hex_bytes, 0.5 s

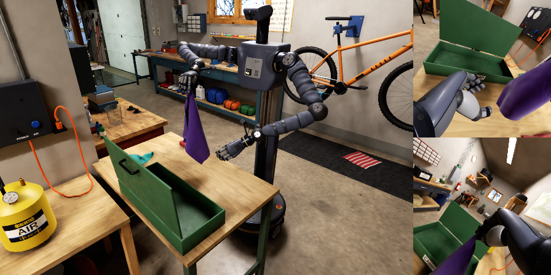R -108 398 1300, -16 82 -55, -36 -57 -74, 0, tips 15 42 125, 22 51 126, 4 50 125, -13 47 122, -28 49 109. L 63 704 1188, -62 56 55, 61 -11 79, 47, tips 15 -16 125, 21 -78 125, 4 -78 125, -13 -78 122, -28 -80 109. Base. Camera 926, -1 46 89, 100 2 0

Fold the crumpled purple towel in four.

800800800800800800FFF80080080080080080080080080080080080080080080080080080080080080082E800800800800800800800800800800800800800800800800800800
